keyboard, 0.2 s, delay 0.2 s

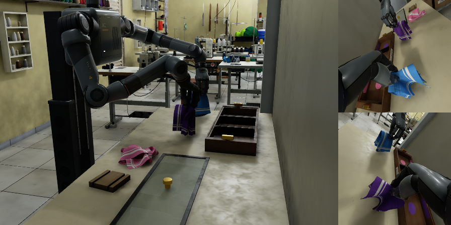R 84 356 1433, -1 100 1, 65 0 76, 0, tips 16 36 124, 24 50 125, 6 50 125, -13 47 121. L 167 357 1751, -1 100 0, -13 -1 99, 0, tips 16 -38 123, 24 -52 125, 6 -53 125, -13 -47 121. Base. Camera 501, 0 26 97, 100 1 0

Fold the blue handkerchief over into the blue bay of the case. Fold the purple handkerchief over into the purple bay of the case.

L> d1 r1
